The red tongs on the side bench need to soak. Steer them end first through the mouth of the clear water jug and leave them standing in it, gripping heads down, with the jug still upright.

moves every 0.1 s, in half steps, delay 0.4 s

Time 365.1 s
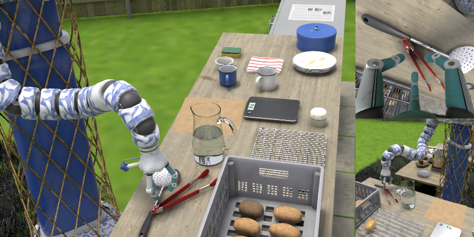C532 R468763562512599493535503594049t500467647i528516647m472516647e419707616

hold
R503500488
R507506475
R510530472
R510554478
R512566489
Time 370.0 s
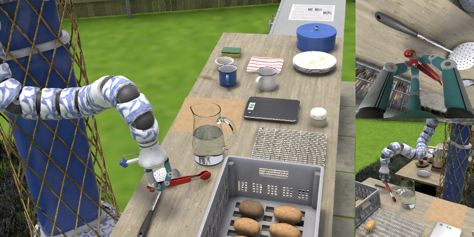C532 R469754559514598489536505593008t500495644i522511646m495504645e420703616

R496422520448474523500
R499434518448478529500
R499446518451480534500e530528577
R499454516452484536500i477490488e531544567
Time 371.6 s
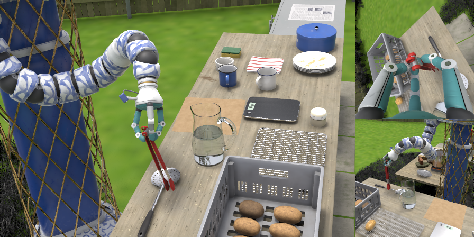C532 R467714565503573432486568572008t500495645i523511646m495503645e428696657

R528400527492482506500e524450511
R537378538492476508500e529440516
R545372548489474509500e525428522
R550374558488472511500e522426527
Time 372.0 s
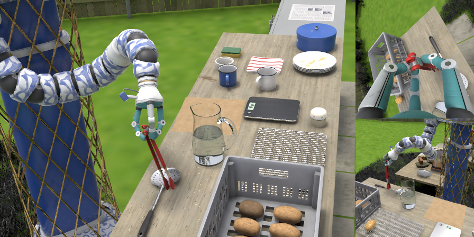C532 R467712566504573431484568571008t500495645i523511646m495503645e428695657

R555378570488470511500
R559388579488470511500
R562398588489472509500
R568410598489472509500e519450545
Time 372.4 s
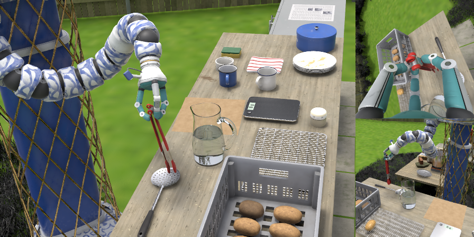C532 R473695570509570429474570566008t500495645i523511646m495503645e432686659

R570426607489472509500e521460550
R573438616490474507500e517462551
R574450621492476508500e509464548
R575464625492478508500
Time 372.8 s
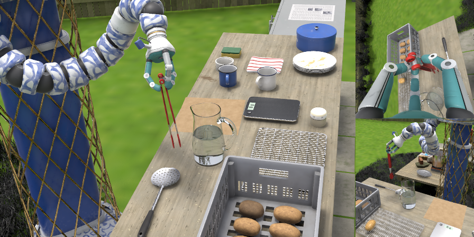C532 R482676582516566427459572556008t500495645i522511646m495503645e434675665

R574470627492478506500
R572480626492480506500
R566490618495482505500
R552494596496486505500e513482535
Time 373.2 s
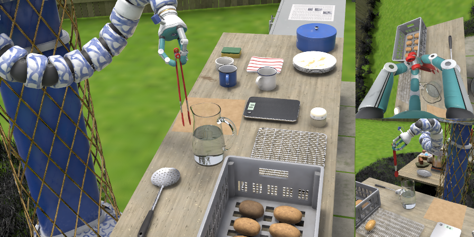C532 R494666599523563426448572546008t500495645i522511646m495503645e437668672

R537496569498490501500e513490529
R522498541e511496520
R510500522e507500510
R504500509500498500500e504502507
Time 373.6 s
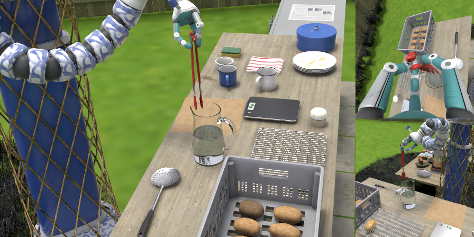C532 R507662619528560426441572536008t500495645i522512646m495503645e439664679

hold
hold
hold
hold
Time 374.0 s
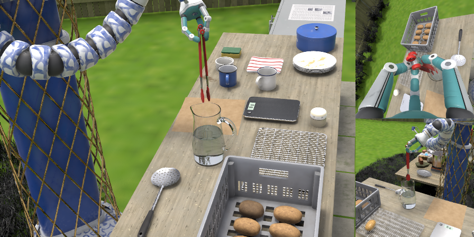C532 R512662628531560426439572533008t500495645i522512646m495503645e441662683

hold
hold
R496498501
hold
